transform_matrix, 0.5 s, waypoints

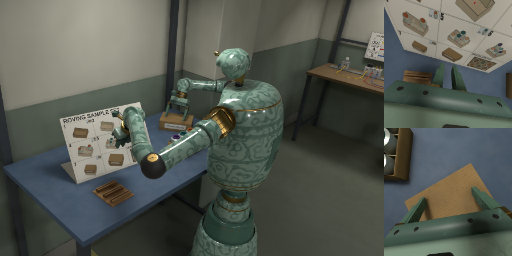R 520 -300 78, -1 50 -87, 100 4 0, 109. L 489 299 168, 47 -17 -87, -34 -94 0, 18. Base. Camera -330 1401 937, 35 -83 -44, -90 -43 9
right matrix: -0.032 0.999 -0.015 0.520 0.865 0.035 0.501 -0.300 0.501 0.003 -0.865 0.078; gripper: 0.109
left matrix: 0.816 -0.343 0.466 0.489 -0.297 -0.939 -0.171 0.299 0.497 0.001 -0.868 0.168; gripper: 0.018
base: 0.000 0.000 0.000

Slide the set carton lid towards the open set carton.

right matrix: -0.353 0.914 -0.200 0.494 0.791 0.405 0.457 -0.271 0.499 0.003 -0.867 0.073; gripper: 0.110
left matrix: 0.816 -0.343 0.465 0.490 -0.297 -0.939 -0.171 0.298 0.496 0.002 -0.868 0.167
